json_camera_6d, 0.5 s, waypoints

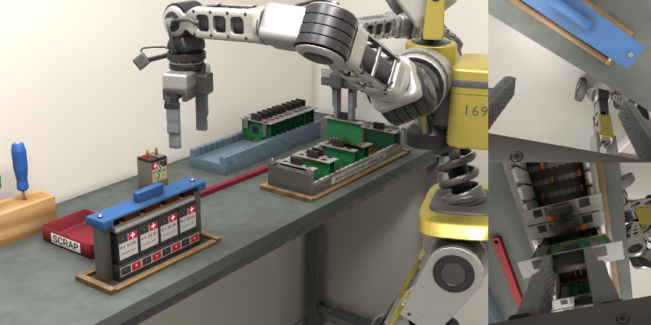R 254 -124 2059, 4 94 35, 78 19 -60, 31. L -102 -55 1501, 1 95 32, 35 -30 89, 110. Base. Camera 687, -1 -95 -32
{"right": {"position": [0.254, -0.124, 2.059], "rotation": [0.627, -0.294, 0.722, 0.778, 0.191, -0.598], "gripper": 0.031}, "left": {"position": [-0.102, -0.055, 1.501], "rotation": [-0.937, -0.102, 0.333, 0.348, -0.301, 0.888], "gripper": 0.110}, "base": [0.000, 0.000, 0.000]}

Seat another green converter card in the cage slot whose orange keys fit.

{"right": {"position": [0.252, -0.089, 2.073], "rotation": [0.627, -0.296, 0.721, 0.779, 0.198, -0.595], "gripper": 0.000}, "left": {"position": [-0.102, -0.055, 1.501], "rotation": [-0.937, -0.102, 0.333, 0.348, -0.301, 0.888], "gripper": 0.110}, "base": [0.000, 0.000, 0.000]}
